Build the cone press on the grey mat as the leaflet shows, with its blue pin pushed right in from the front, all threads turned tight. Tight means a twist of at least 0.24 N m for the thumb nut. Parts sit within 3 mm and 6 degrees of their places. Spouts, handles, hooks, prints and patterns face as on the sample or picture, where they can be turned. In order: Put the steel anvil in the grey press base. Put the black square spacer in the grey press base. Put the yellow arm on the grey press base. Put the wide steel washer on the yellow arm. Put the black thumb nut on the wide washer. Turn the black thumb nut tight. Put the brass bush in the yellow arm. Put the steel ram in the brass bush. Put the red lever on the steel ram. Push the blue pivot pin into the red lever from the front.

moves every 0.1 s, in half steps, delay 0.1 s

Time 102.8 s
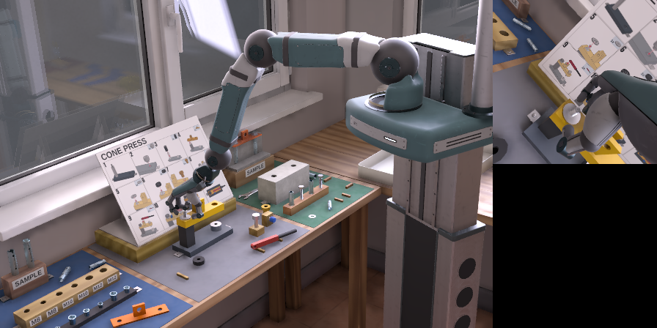C523 R443745720497600494412500548029t516516607i516578607m507544574e506613697

R501474498
R500466500
R500470500
R500480500
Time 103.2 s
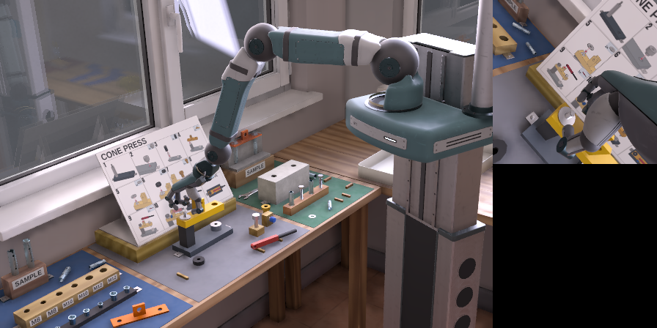C523 R443739720497600494412500548029t516516607i516578607m506543574e507606697

R500490500
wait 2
Rt500501500i500500501
Rt501499503i500503506m499500504
Rt502492512i501512514m499502520
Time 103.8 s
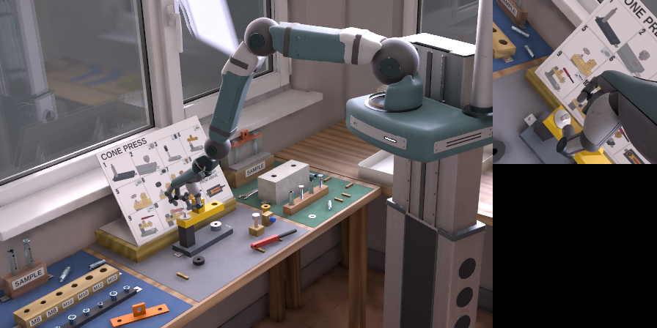C523 R443737720497600494412500548029t516516607i516578607m506543574e507605697

Rt501482516i502522516m498522542
Rt496477512i504522509m500555544
Rt499482505i506510503m501553528
Rt500489500i506505500m502540508
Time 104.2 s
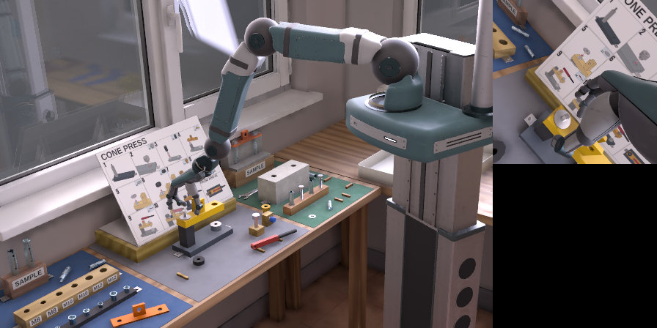C523 R443737720497600494412500548069t516499624i518601625m504565618e507605697

Rt501495499m501518500
hold
R500498500t499507501i500494501m500494499
R500488500t499511502i500488501m500489500
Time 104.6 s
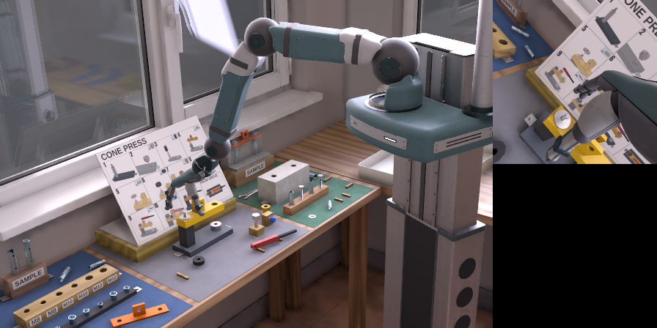C523 R443737720497600494412500548096t516488623i524605625m506606626e507605697

R502478497t500515501m500489500
R506462485502496501500t500512500i500494499m500488500
R513456468503492499500t500509500i500493499m500488500
R522484446504486498500t500510500i500491500m500488500
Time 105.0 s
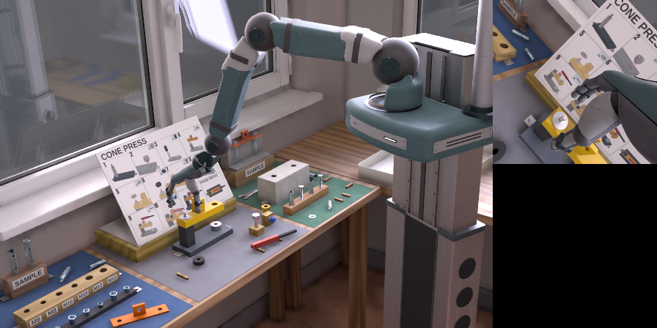C523 R444732719497600494412500547073t515503625i524592626m506592625e507600696

R529522429506480497500t500504500i500490500m500495500
R528552431506480497500t500503500i500496500m500496500
R525568440504484498500t500502500i500497500
R520580454504488498500t500501500i500500499
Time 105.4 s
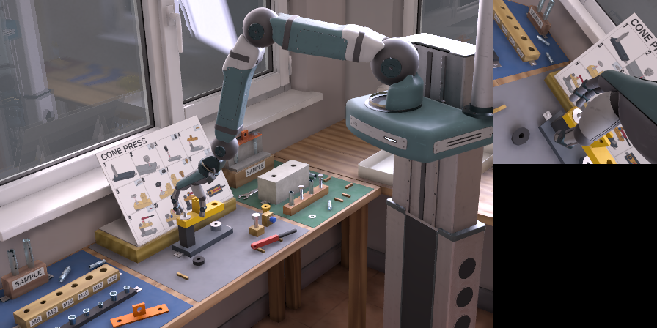C523 R450737704499600498406500534056t515511625i524582626m506581626e504602689

R514586467503490499500t500505499i500497499m500497499
R507584479t500501500i500499500m500499500
R503572490500498500500t500505499i500497500m500498499
R500550496t500499500i500501500m500501500
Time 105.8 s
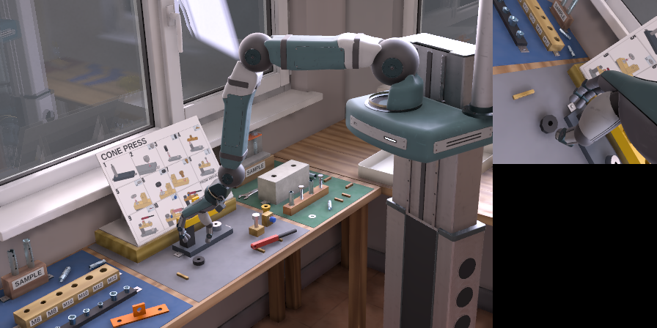C523 R453755698500600500404500529050t515514624i524580625m506579625e503618687

R501530498i500501500
R500514500
R500504500
R500500500
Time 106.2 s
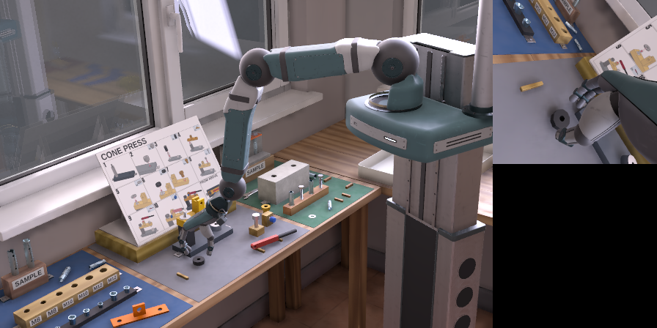C523 R453761698500600500404500528051t515514624i524580625m506580625e503623687

hold
hold
R500506500
R500514500
R500524500
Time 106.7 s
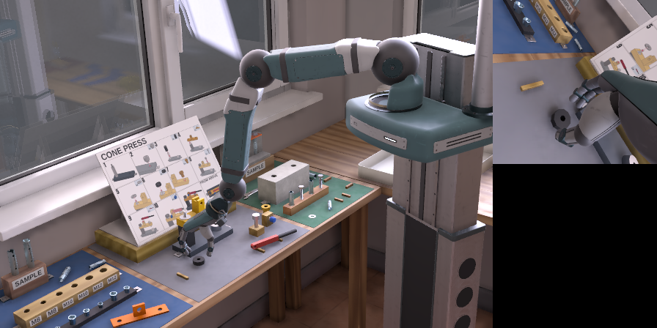C523 R453762698500600500404500528051t515514624i524580625m506580625e503623687

R500528500
R501524498
R500518500
hold
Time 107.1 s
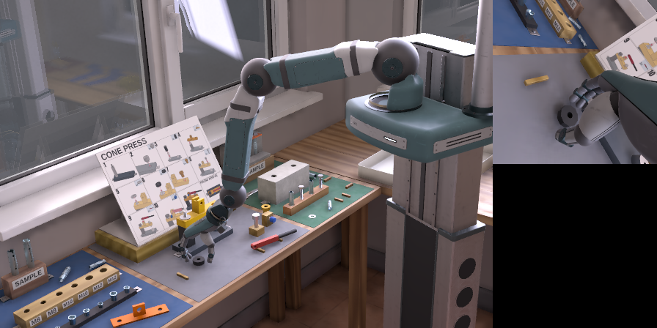C523 R453767698500600500404500528051t515514624i524580625m506580625e503630687

R500502500
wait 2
Rt500505500i500495500m500496500
hold
Rt500505500i500495500m500496500
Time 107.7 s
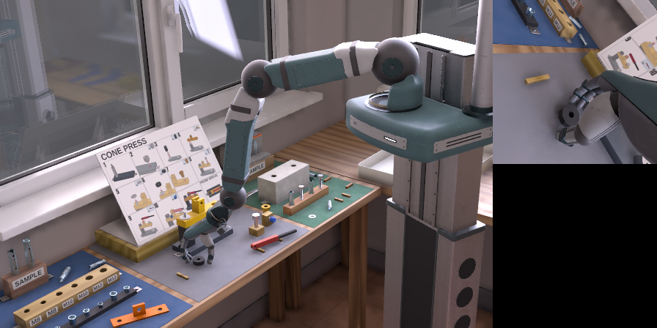C523 R453768698500600500404500528045t515517624i524577625m506577625e503630687

Rt500504500i500495500m500496500
Rt500504500i500495500m500496500
Rt500504500i500495500m500496500
Rt500504500i500495500m501496500
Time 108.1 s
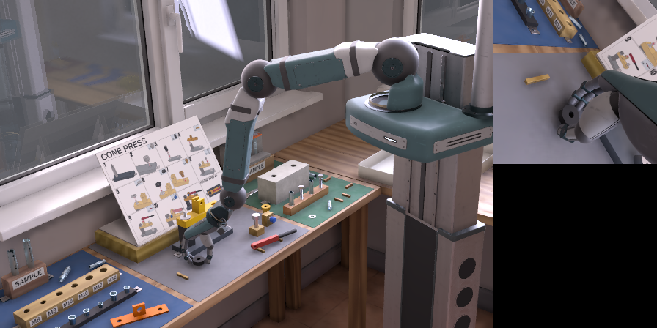C523 R453768698500600500404500528036t515521624i524572625m506573625e503630687

Rt500504500i500495500m501496500
Rt500504500i500495500m500496500
Rt500499500i500501500m500496500
Ri500501500m500498501
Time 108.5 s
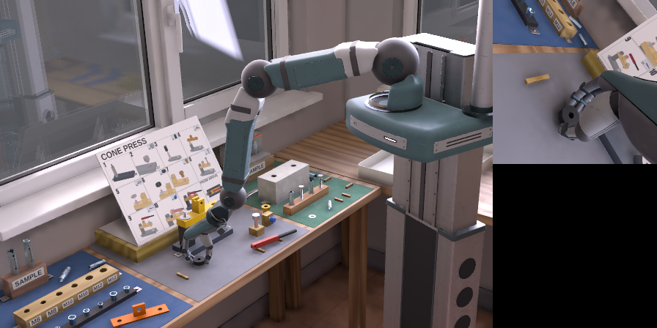C523 R453768698500600500404500528030t515523625i524568626m506568625e503630687

Rt500506499i500496499m500499500
Rt500513498i499493499m500498499
Rt500510498i500495499
R500494500t501509498m500497498
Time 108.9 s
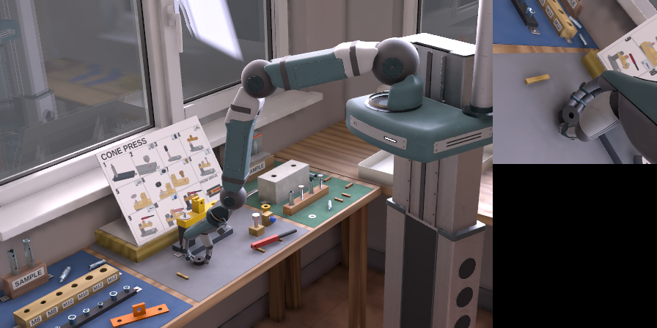C523 R453768698500600500404500528028t515524624i524567626m507568625e503630687

R500482500t501509498i499495499m500496498
R499458502
R498430503
R495412509500502500500
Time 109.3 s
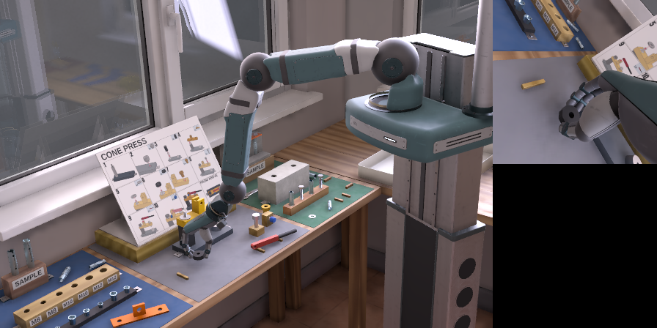C523 R453759698500600500404500528028t515525624i524567626m507568625e503621687

R492402518
R488402530500504500500t501511498i499494499m499495499
R481404542498508499500t501512497i499493498
R477412552498510499500t501513497m500494498
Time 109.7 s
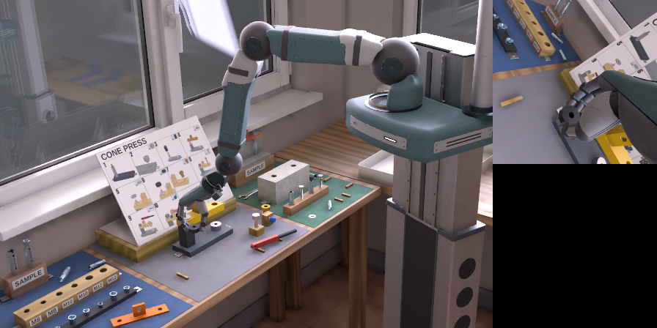C523 R450737704499600500405499532027t515525624i524567626m506568625e505601690

R474418561500510500500
R473450563500508500500
R475498557501508498500
R482528540500506500500
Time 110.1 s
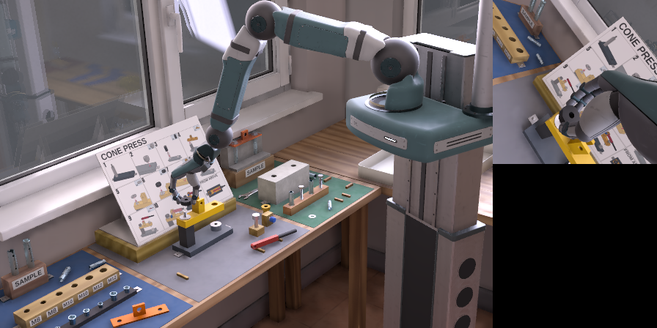C523 R444727717500600500408500538027t515525624i524567625m507568625e508596695

R491532520
R499524506
R502512501500500500500
hold
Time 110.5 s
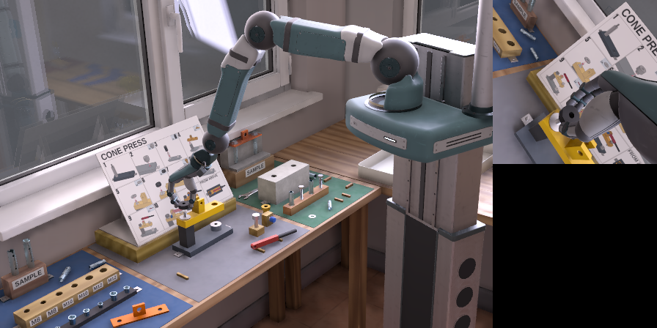C523 R443732719500600500408500540027t515525624i524567625m507568625e507601696

hold
R500500500
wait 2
R500502500496504502500
R501504498495508504500
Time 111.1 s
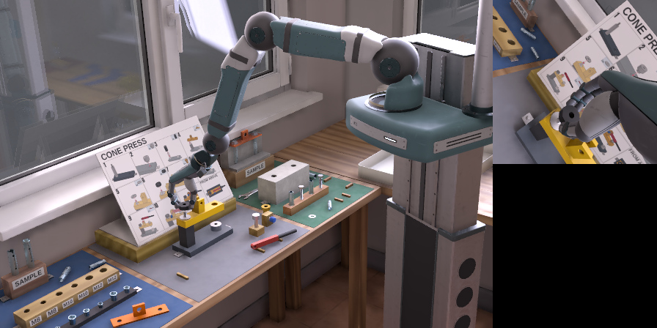C523 R443733719500600500408500540027t515525624i524567625m507568625e507601696

R501506498496506502500
R500508500
R500510500
R500512500
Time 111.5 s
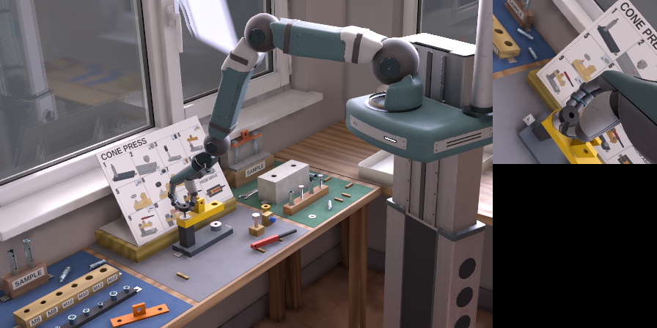C523 R443734719498600497410500543027t515525624i524567625m507568625e507603696

R500514500
R500512500
R500510500
R500508500
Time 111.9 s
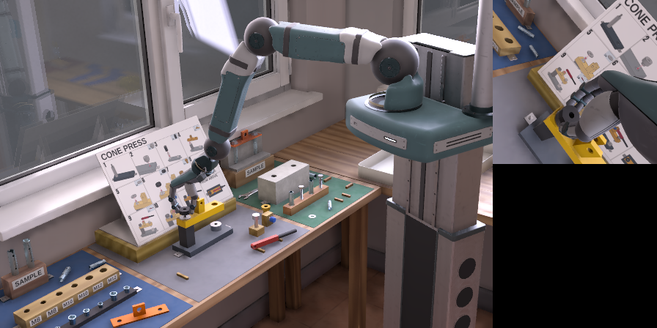C523 R443737719498600497410500543027t515525624i524567625m507568625e507606697

R500506500
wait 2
Rt501506499i500497499m500497499
Rt500499500i500499500m500499500
Rt500498500i500502500m500502500
Rt500496500i500504500m500504500
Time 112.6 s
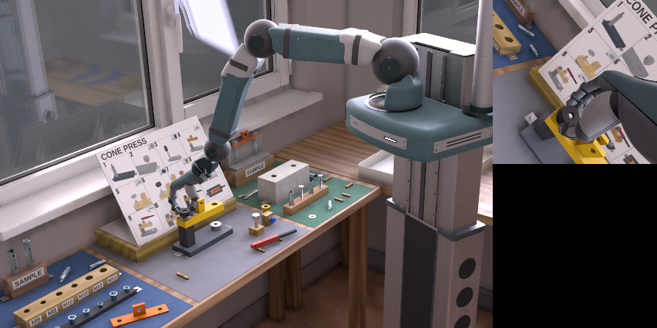C523 R443738719498600497410499543030t515523624i524567625m507568625e506606697

Rt500493500i500510500m500508500
Rt500495500m500507500
Ri500505500
hold
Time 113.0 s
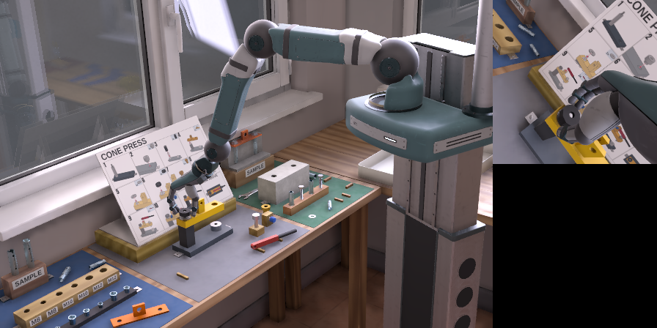C523 R443738719498600497410500543044t515517624i524577626m507576625e506606697

R500498500501498498500
R500498500504492498500
R500498500505492499500
R500500500503496499500
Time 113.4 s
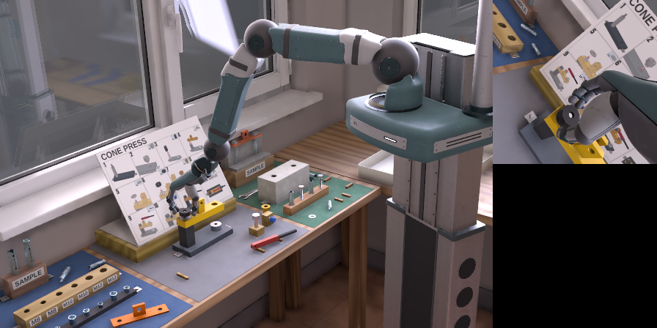C523 R443738719500600499409500540044t515517624i524577625m507577625e506606696

hold
hold
R494500503
R484500504
R473500491500496500500
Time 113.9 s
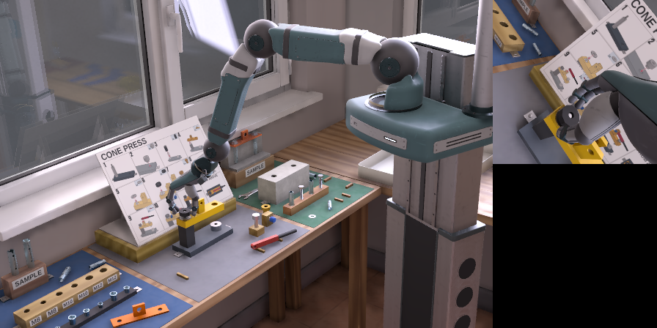C523 R443738720500600500408500540044t515517624i524577625m507577625e506606696

R461498480500494500500
R455498490500496500500t501504500
R455500511t501507500
R467500534502502501500t499509499
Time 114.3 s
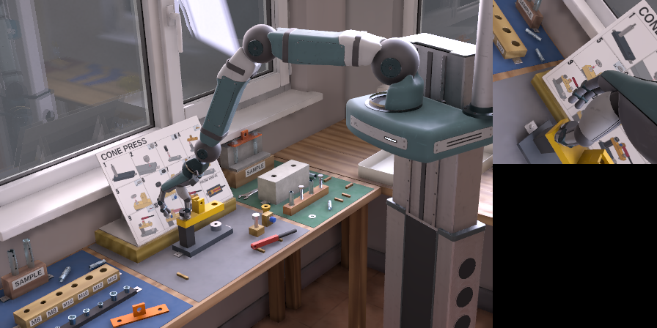C523 R436738717500600500407500537050t516511625i524577625m507577625e505610694

R487500548502506501500t497509499
R513500546500508500500t492507499
R536502534500508500500t491501500
R545502510t493497500
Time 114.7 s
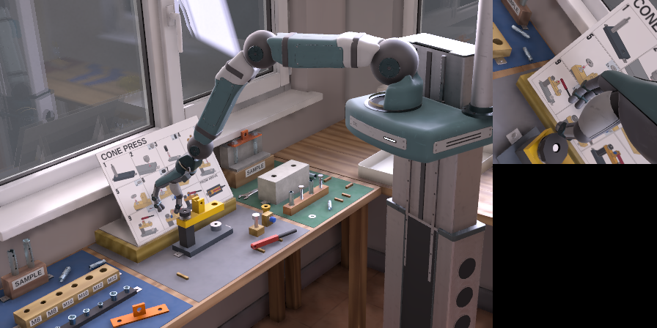C523 R432738726500600500409500541038t519524624i524577625m507577625e506613697

R546502487t495494501
R533502466500496500500t498492501
R515502453500494500500t501491501
R489502455500492500500t505492501
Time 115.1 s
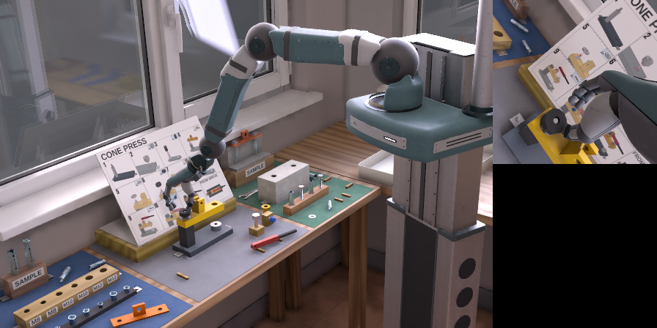C523 R441738723500600500409500541041t507520623i524577625m507577625e507608697

R467502465500492500500t508496501
R454500488t509501501
R455502511t508507500
R468500532500504500500t504510500
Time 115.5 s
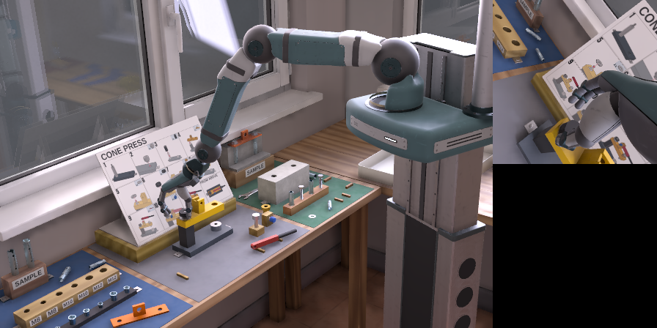C523 R434738718500600500407500537054t517507625i524577625m507577625e505611694

R485500547500506500500t499512500
R510500547502508501500t495511500
R535502536500506500500t490506500
R549502512500504500500t491499500
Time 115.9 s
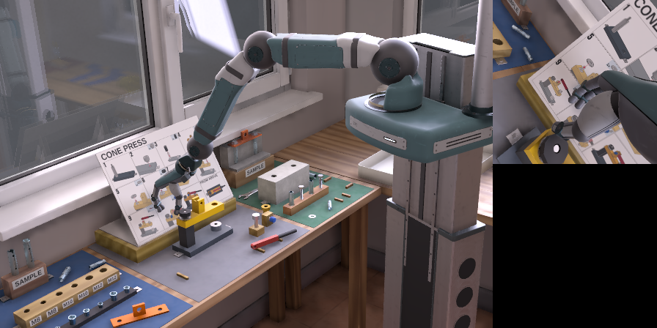C523 R433738727500600500409500541037t523524624i524577625m507577625e507612698

R547504486t491494500
R532504463500496500500t494491500
R514504451501492498500t498489501
R490502453500492500500t504490501
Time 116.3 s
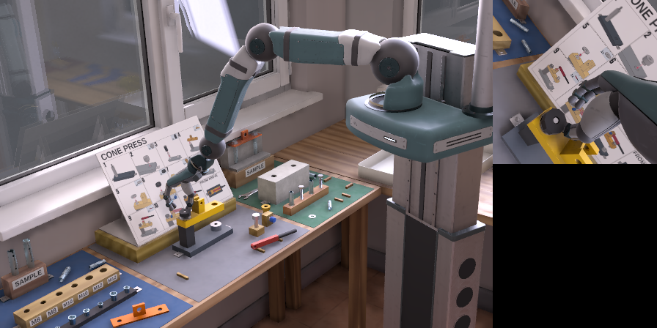C523 R441738724500600500409500541039t506522623i524577625m507577625e507608697

R467502461500492500500t508495501
R455500486t510500501
R454500513t509506501
R467500534500504500500t506510500
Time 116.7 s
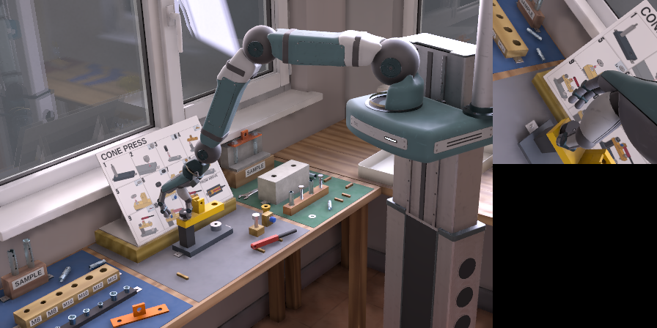C523 R434739718500600500407500536055t516507624i524577625m507577625e505612694

R487500548500506500500t500513500
R511500545502508501500t496511500
R534502538502508501500t490506500
R549504512500504500500t491499500
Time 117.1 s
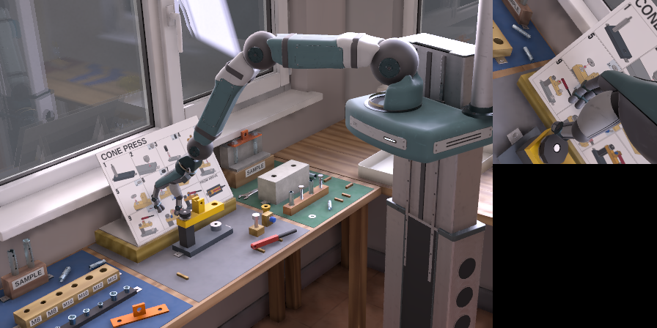C523 R432738725500600500408500540040t525522624i524577625m507577625e506613697

R547504486t491495500
R532504463500496500500t494491501
R514504451500492500500t498489501
R490502453500492500500t504489502
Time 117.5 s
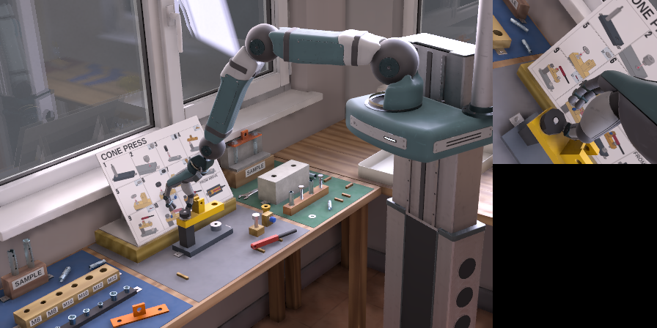C523 R440739725500600500409500542036t508526623i524577625m507577625e507609698

R467502461500492500500t508494501
R454502483t511500501
R453500510t510506500
R469498535500504500500t506510500
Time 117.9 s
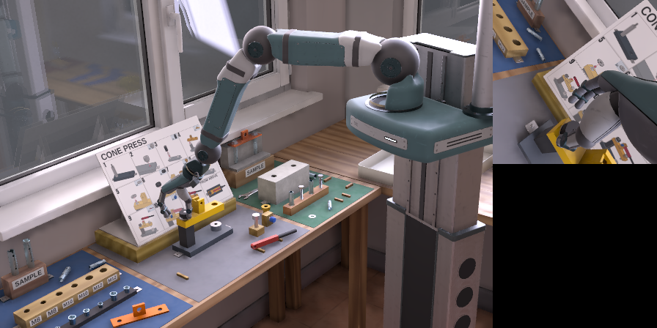C523 R434739717500600500407500536055t515507624i524577625m507577625e505612694

R488500549500508500500t501512500
R512500548500508500500t496510500
R534502538500506500500t490505500
R547504511500504500500t491499500
